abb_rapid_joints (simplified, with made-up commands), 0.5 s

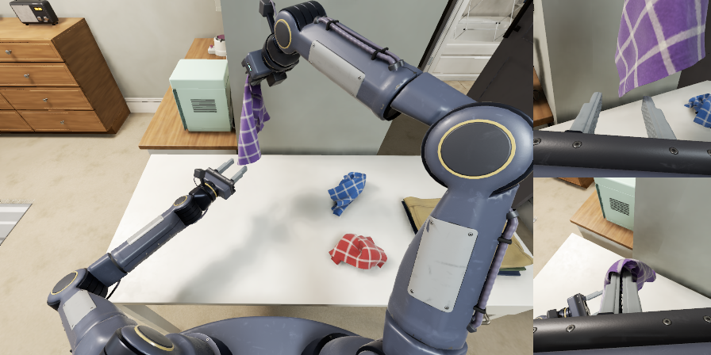R joints -17 37 22 59 -32 53 4, 643 29 1277, 60 38 -71, 54 -84 1, 2. L joints 61 102 77 101 -2 -8 -118, 629 102 975, 80 -60 0, -60 -80 0, 50. Torso joints 567. Base. Head 0 49. Camera 52 1 1578, 66 0 -75, 0 -100 0
T_ROB_R: MoveAbsJ [-17.4,37.2,22.0,58.8,-32.3,52.9,3.6], v10, fine, tool0;
T_ROB_R: g_MoveTo 1.6;
T_ROB_L: MoveAbsJ [60.5,101.7,77.4,100.9,-1.7,-8.0,-117.5], v10, fine, tool0;
T_ROB_L: g_MoveTo 49.6;
Set_torso [566.7];
Set_base [0.0,0.0,0.0];
Set_head [0.1,48.8];

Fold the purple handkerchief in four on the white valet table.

T_ROB_R: MoveAbsJ [-17.4,37.2,22.1,58.8,-32.3,52.9,3.5], v10, fine, tool0;
T_ROB_R: g_MoveTo 0.0;
T_ROB_L: MoveAbsJ [53.5,103.0,78.8,93.8,-2.4,-8.0,-116.6], v100, fine, tool0;
